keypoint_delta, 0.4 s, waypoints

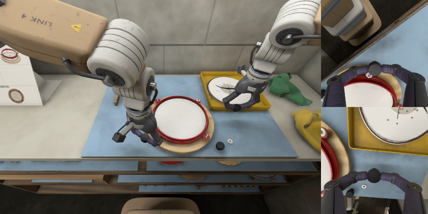R 289 400 340, 0 100 1, 100 0 5, 21, tips 0 -20 129, 0 18 130. L -51 406 214, 0 100 0, -83 0 56, 21, tips 0 20 129, 0 -18 130. Base. Head 0 49. Camera 484, 0 75 66, 100 0 0

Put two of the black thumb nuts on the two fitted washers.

R430484543515500489483501507t500507497i500489495 L514480511508500474493500525t500493497i500510495 B500499500 E501500
